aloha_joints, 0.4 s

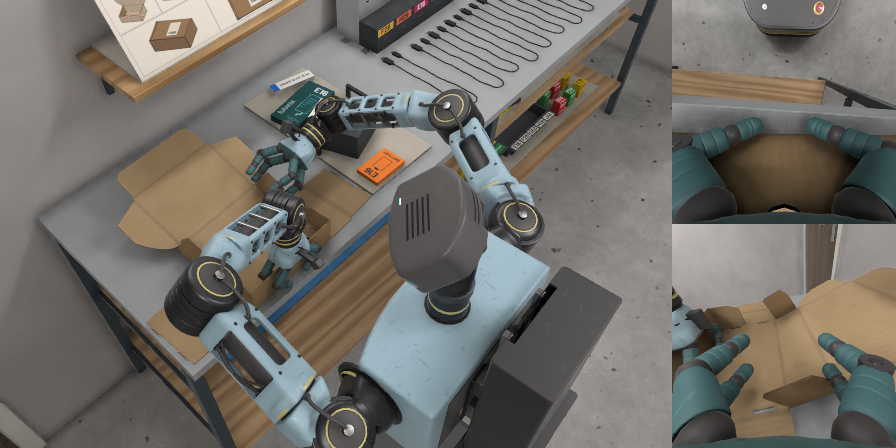R joints 102 40 -128 64 13 63 171, 596 -126 91, 9 95 -30, 98 -13 -12, 69, tips 19 -43 129, 19 43 129, -19 52 128, -19 -43 129. L joints 115 5 -120 91 -63 64 164, 433 -27 -3, 1 0 -100, -1 100 0, 38, tips 18 27 111, 19 -27 111, -19 -26 110, -19 25 110. Torso joints 544. Base. Camera -169 466 1122, 43 -46 -78, -76 -65 -3
[2.014, 0.085, -2.096, 1.595, -1.102, 1.118, 2.869, 0.34, 0.018, 0.027, 0.111, 0.019, -0.027, 0.111, -0.019, -0.026, 0.110, -0.019, 0.025, 0.110, 1.783, 0.692, -2.231, 1.124, 0.235, 1.100, 2.987, 0.62, 0.019, -0.043, 0.129, 0.019, 0.043, 0.129, -0.019, 0.052, 0.128, -0.019, -0.043, 0.129, 0.544, 0.000, 0.000, 0.000]

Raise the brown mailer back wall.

[1.993, 0.082, -2.101, 1.573, -1.096, 1.120, 2.851, 0.32, 0.019, 0.026, 0.110, 0.019, -0.026, 0.110, -0.019, -0.029, 0.113, -0.019, 0.029, 0.113, 1.787, 0.855, -2.200, 1.358, 0.238, 1.150, 2.897, 0.62, 0.019, -0.043, 0.129, 0.019, 0.043, 0.129, -0.019, 0.036, 0.129, -0.019, -0.043, 0.129, 0.543, 0.000, 0.000, 0.000]
